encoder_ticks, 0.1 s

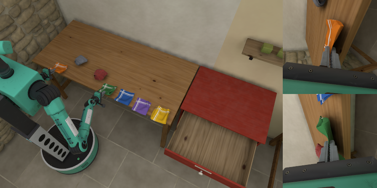R joints -27 33 -15 118 -27 -30 146, 449 -301 847, 89 3 -46, -46 -2 -89, 3. L joints 18 56 -80 118 -41 -68 17, 451 271 845, 90 7 -44, -44 -5 -90, 4. Torso joints 765. Base. Camera -219 -1088 2385, 45 27 -85, 46 -88 -4
1743,2426,1880,3389,1741,1708,3706,3,2251,2682,1143,3386,1579,1273,2236,4,765,0,0,2048

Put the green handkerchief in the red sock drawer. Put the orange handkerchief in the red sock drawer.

1760,2461,1864,3419,1796,1654,3689,0,2268,2703,1151,3421,1638,1287,2202,5,765,0,0,2048
